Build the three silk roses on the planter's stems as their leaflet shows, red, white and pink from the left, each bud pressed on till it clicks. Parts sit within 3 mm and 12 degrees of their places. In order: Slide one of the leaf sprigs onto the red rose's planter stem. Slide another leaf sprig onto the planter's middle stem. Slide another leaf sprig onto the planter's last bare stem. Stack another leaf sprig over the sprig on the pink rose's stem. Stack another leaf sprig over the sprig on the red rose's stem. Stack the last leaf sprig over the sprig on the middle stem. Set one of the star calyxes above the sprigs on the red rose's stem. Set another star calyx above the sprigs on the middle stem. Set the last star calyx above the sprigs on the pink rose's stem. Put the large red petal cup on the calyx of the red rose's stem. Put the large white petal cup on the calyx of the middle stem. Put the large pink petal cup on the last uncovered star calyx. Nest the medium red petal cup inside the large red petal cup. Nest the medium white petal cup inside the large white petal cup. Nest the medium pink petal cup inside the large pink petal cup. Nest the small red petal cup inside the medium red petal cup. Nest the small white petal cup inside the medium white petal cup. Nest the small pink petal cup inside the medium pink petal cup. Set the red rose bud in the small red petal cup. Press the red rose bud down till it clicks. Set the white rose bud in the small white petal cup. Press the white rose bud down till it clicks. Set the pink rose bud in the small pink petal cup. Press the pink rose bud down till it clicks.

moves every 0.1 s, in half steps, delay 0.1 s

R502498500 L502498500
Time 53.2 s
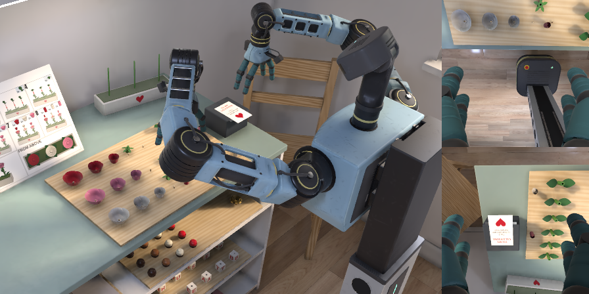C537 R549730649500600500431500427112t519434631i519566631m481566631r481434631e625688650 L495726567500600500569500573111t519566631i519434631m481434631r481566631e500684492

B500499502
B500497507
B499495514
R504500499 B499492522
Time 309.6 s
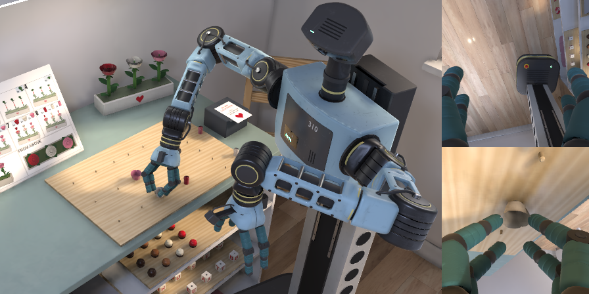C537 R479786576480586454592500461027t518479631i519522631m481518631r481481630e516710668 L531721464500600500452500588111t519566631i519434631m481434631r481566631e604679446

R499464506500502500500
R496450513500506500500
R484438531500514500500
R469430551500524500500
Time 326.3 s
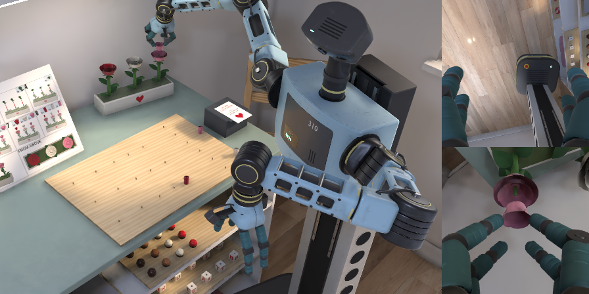C537 R467742732485587548404499471027t518480632i519523632m481520631r481483631e541674672 L531721464500600500452500588111t519566631i519434631m481434631r481566631e604678446

hold
R502502500
R504506499
R504512499
R504518499
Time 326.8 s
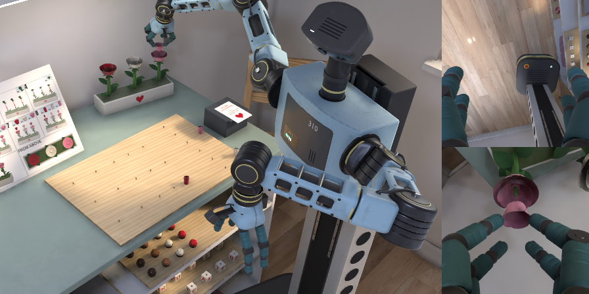C537 R467742732485587548404499471027t518480632i519523632m481520631r481483631e541674672 L531721464500600500452500588111t519566631i519434631m481434631r481566631e604678446

R502518500
R502518500
R502514500
R504512499
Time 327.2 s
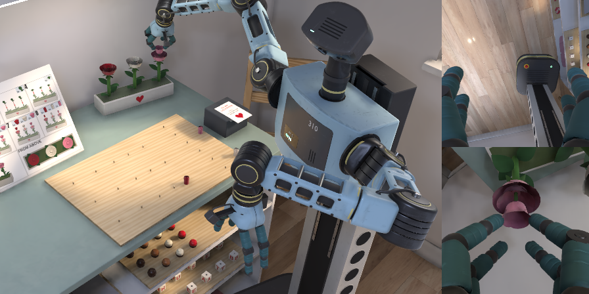C537 R467745732485587548404500471027t518480632i519523632m481520631r481483631e540675673 L531721464500600500452500588111t519566631i519434631m481434631r481566631e604678446

R504510499
hold
hold
R502500500
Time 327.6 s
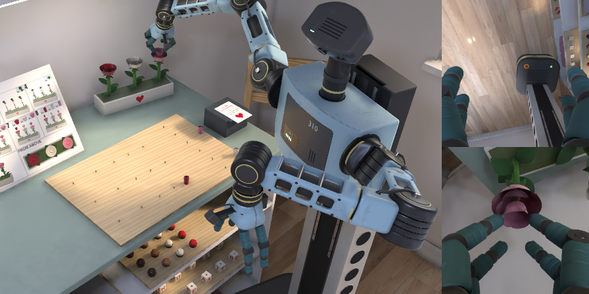C537 R467748732485587548404499471027t518480632i519523632m481520631r481483631e540676673 L531721464500600500452500588111t519566631i519434631m481434631r481566631e604678446

hold
hold
Rt500502500i500496499
Rt500501500i500499500
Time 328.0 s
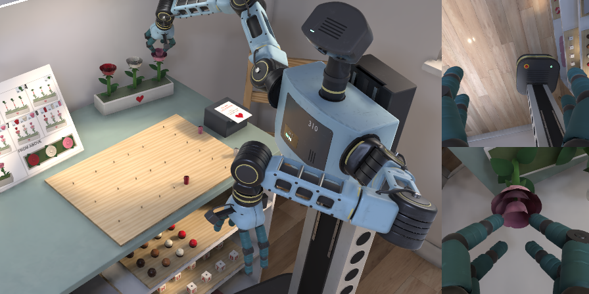C537 R467748732485587548404499471027t518480632i519523632m481520631r481483631e540676673 L531721464500600500452500588111t519566631i519434631m481434631r481566631e604678446

Rt500499500i500501500m500501500r500499500
Rt500497500i500503500m500504500r500496500
Rt500495500i500505500m500506500r500494500
Rt500494499i500506499r500492500
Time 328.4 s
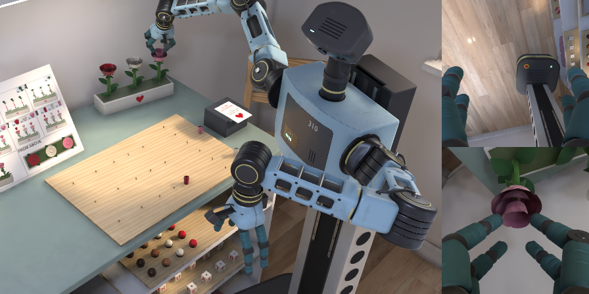C537 R467748733485587548404499471031t518477632i519525632m481522631r481481631e540676673 L531721464500600500452500588111t519566631i519434631m481434631r481566631e604678446

Rt500496499i500502499m500504500
Rr500496500
hold
hold
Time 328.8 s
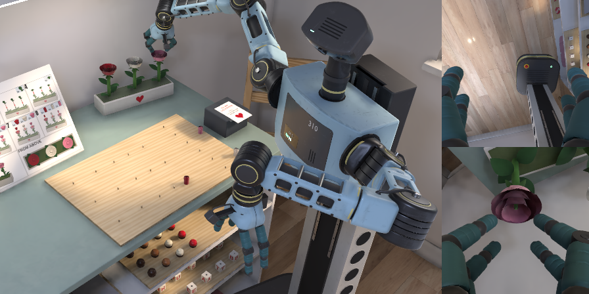C537 R467748732485587548404499471039t519472631i519528631m481527631r481473631e540676673 L531721464500600500452500588111t519566631i519434631m481434631r481566631e604678446

hold
hold
R504498497
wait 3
R503490493500496500500
R504482483500492500500
R503474463500482500500
R502472443500472500500
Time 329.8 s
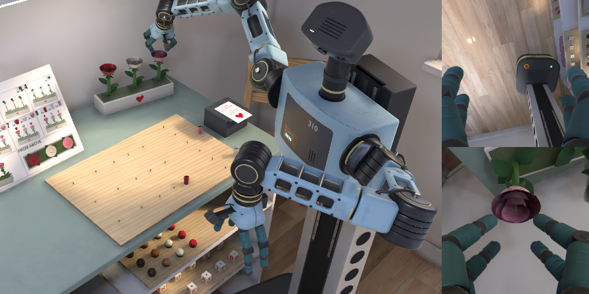C537 R467747731484587547405500470039t519472631i519528631m481527631r481473631e541675673 L531721464500600500452500588111t519566631i519434631m481434631r481566631e604678446

R495476424500462500500
R489484411500456500500
R480490404498452500500
R473494403498450500500
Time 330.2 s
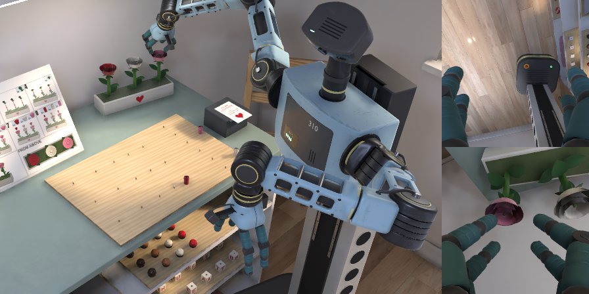C537 R465743720476586544412500452039t519472631i519528631m481527631r481473631e547669671 L531721464500600500452500588111t519566631i519434631m481434631r481566631e604678446

R467498404498450500500e519502503
R466500406498450500500e511510506
R464502406498450500500
R462502407500450500500
